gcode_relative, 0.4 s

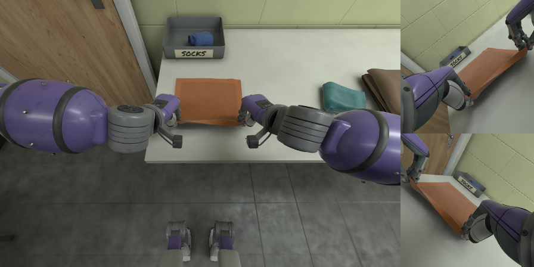R 429 -134 840, 17 4 -99, 96 23 17, 0, tips 15 37 125, 22 51 126, 5 50 125, -12 47 121. L 429 78 841, 17 -4 -98, -96 22 -17, 0, tips 15 -37 125, 22 -52 126, 2 -49 126, -12 -47 122. Base. Head 0 62. Camera 163 0 1251, 47 0 -88, 0 -100 0

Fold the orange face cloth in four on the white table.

T1 G91 G1 X8.3 Y1.0 Z16.8 A-0.5 B2.0 C-0.5 S0.0
T2 G91 G1 X11.2 Y1.3 Z17.7 A1.0 B2.4 C0.5 S0.0
